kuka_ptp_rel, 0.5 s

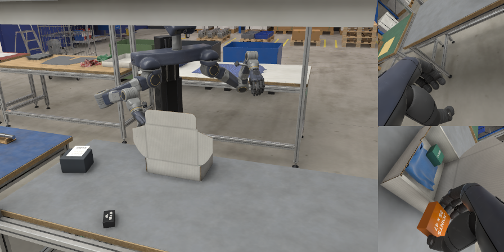R joints 86 77 -75 95 77 -64 -33, 496 -455 122, 19 -32 -93, 86 50 0, 49, tips 15 14 124, 20 78 125, 4 78 125, -13 74 121, -27 74 109. L joints 85 64 -46 118 86 -97 -5, 381 327 193, 8 -4 -100, -90 42 -9, 41, tips 16 -19 124, 21 -75 125, 4 -74 125, -12 -75 122, -27 -77 109. Torso joints 486. Base. Camera 1906 -1022 793, -80 47 -37, 51 86 -3

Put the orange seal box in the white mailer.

R: PTP_REL {A1 -18.85, A2 3.00, A3 -0.30, A4 -11.40, A5 -2.40, A6 2.35, A7 3.39}
R: GRIP(33.8)
L: PTP_REL {A1 0.01, A2 0.12, A3 0.15, A4 0.00, A5 0.16, A6 -0.07, A7 0.06}
